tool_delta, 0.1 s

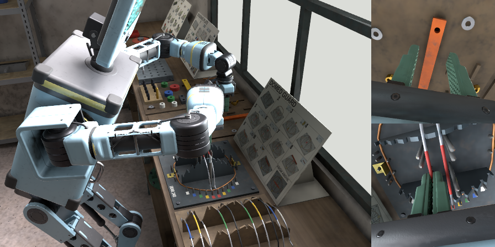R 46 760 1087, 0 100 0, -97 0 -24, 3. L 142 795 1441, 0 100 0, -23 0 97, 40. Base. Camera 868, -2 52 85, 100 4 0

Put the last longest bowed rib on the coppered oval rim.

R500500507500500500497 B500500500
